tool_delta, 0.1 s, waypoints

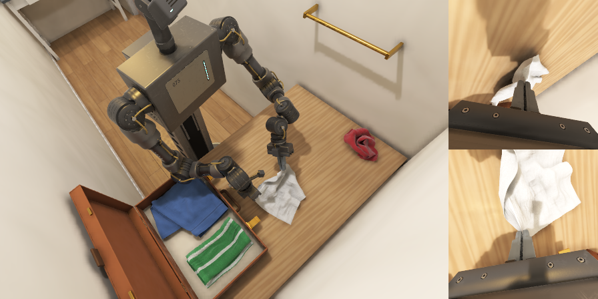R -10 1085 356, 29 96 -3, 62 -22 -75, 2. L 128 1062 477, 11 78 -61, 80 -44 -41, 2. Base. Camera 1927, -12 87 48, 99 14 0

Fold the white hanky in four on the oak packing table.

R507520475485500500498 L494519488495503522498 B500500501
